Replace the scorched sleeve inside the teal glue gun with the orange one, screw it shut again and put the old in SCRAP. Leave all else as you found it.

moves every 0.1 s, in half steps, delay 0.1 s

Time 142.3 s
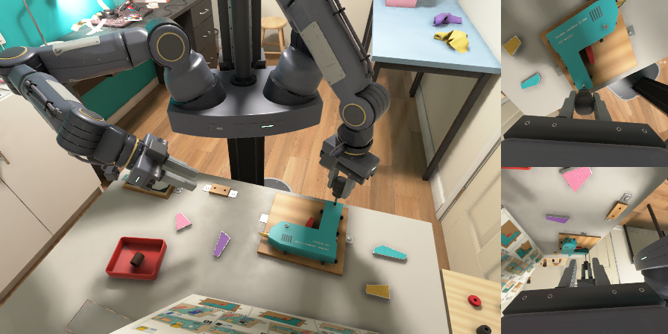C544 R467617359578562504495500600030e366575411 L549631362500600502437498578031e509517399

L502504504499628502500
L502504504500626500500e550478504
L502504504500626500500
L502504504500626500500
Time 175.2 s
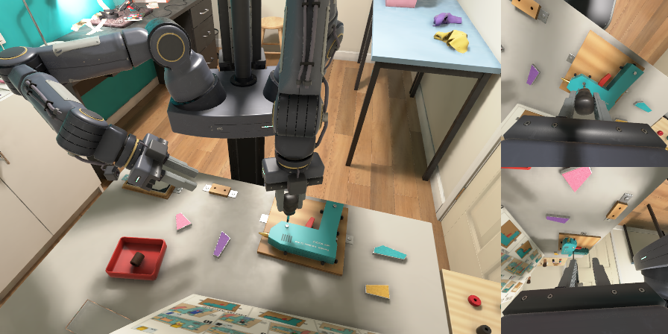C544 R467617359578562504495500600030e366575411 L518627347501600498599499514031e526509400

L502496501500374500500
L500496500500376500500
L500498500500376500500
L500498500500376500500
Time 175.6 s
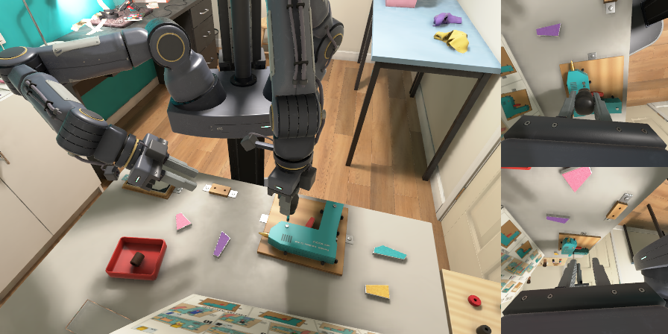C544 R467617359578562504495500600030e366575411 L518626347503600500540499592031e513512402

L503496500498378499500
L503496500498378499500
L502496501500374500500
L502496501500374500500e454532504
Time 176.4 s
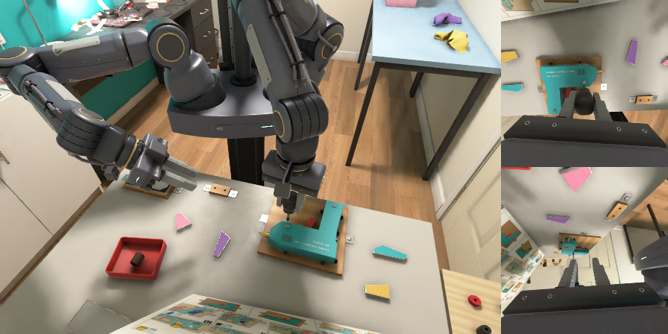C544 R467617359578562504495500600030e366575411 L518626347500600503409499541031e495522405

hold
L502508501
L502518501
L502520501
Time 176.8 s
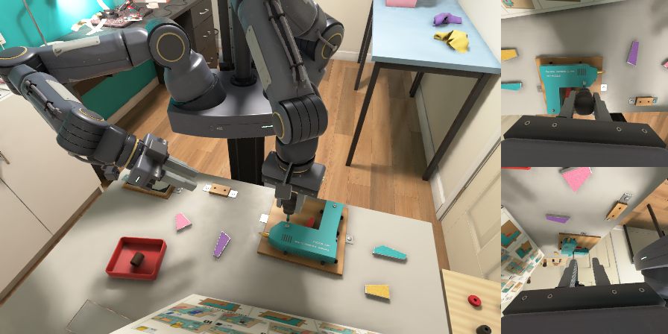C544 R467617359578562504495500600030e366575411 L518626347500600503409499541031e495522405

L502516501
L502514501
L502510501500508500500
L500504503500548500500
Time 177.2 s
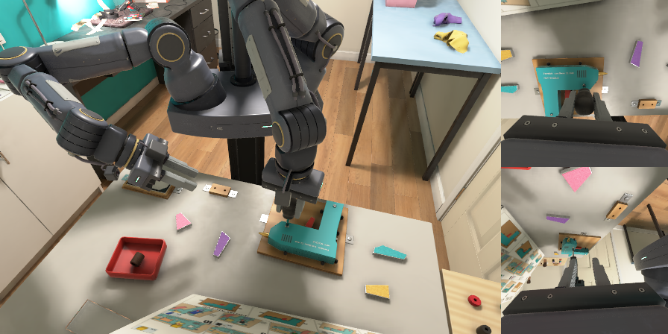C544 R467617359578562504495500600030e366575411 L518631347500600503409499541031e495524403

L502502504500594500500e524482496
L502502504499620502500
L502502504499624502500
L502502504500626500500
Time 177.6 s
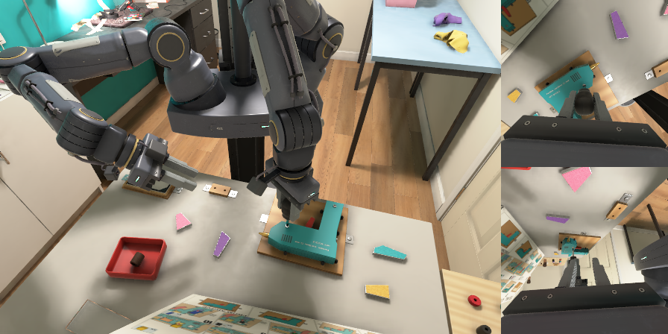C544 R467617359578562504495500600030e366575411 L518631347502600502453499588031e499521402

L502502504500624500500
L502502504500628500500
L502502504502626501500
L503502502502624501500
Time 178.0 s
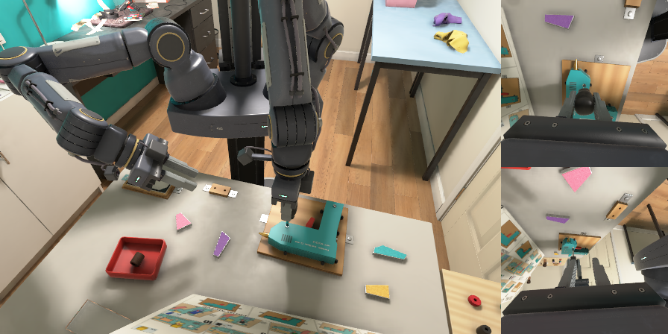C544 R467617359578562504495500600030e366575411 L518631347504600499540499592031e509515401

L505502504502626501500
L505502504500626500500e555490487
L505502504500628500500
L503502502500626500500
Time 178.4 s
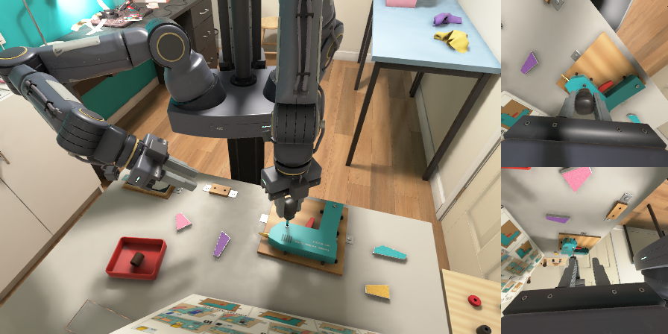C544 R467617359578562504495500600030e366575411 L518631347502600497593499537031e521511398

L503502502500624500500
L504502501500626500500
L504502501500628500500
L504502501500624500500
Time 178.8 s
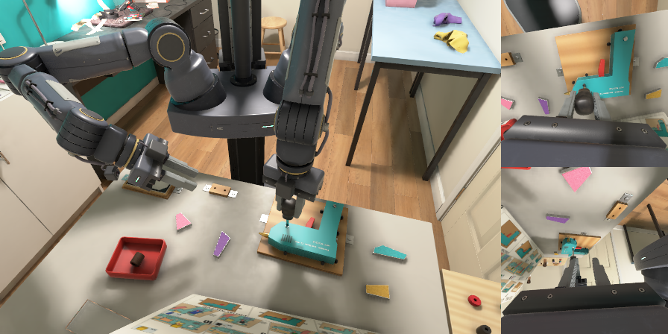C544 R467617359578562504495500600030e366575411 L518631347499600497580499440031e534511395

L504502501500624500500
L503502500500624500500
L503502500500622500500e545518484
L502502501499624502500
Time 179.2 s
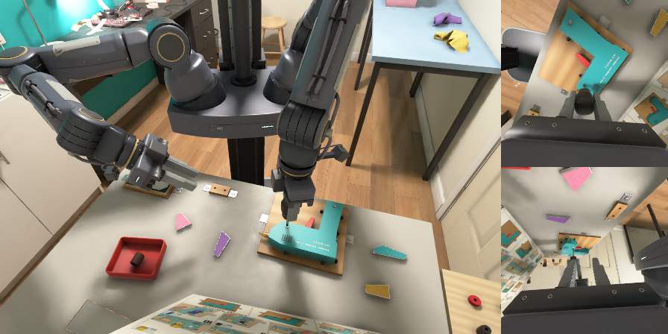C544 R467617359578562504495500600030e366575411 L519631347497600499503499400031e546513392

L502502501499626502500
L502502501500624500500
L500502500500626500500
L500502500499624502500
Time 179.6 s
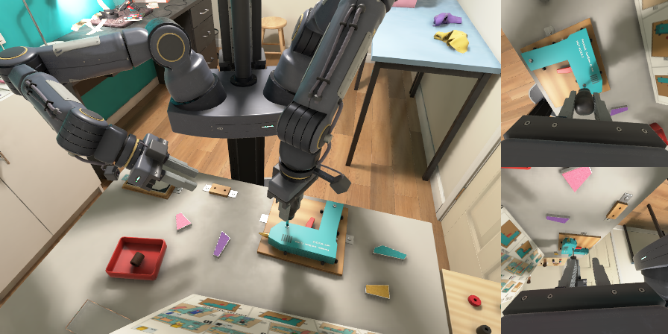C544 R467617359578562504495500600030e366575411 L518631347498600502424500435031e555517389

L500502503499624502500
L500502503499624502500
L500500503500618500500
L500494503500574500500
